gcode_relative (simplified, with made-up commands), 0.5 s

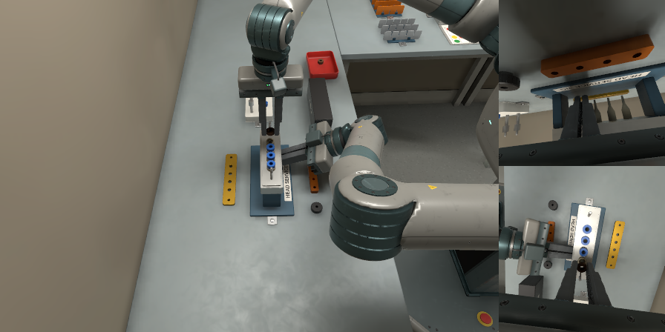R 634 -73 153, 0 0 -100, 100 0 0, 19. L 632 -73 31, 86 -12 -50, 14 99 0, 4. Base. Camera 647 477 729, 5 -61 -79, -100 -1 -5

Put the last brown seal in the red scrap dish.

T1 G91 G1 X-38.6 Y-86.0 Z22.7 A0.0 B0.0 C0.0 S0.0
T2 G91 G1 X-0.1 Y-0.1 Z0.1 A0.0 B0.0 C0.0 S0.0
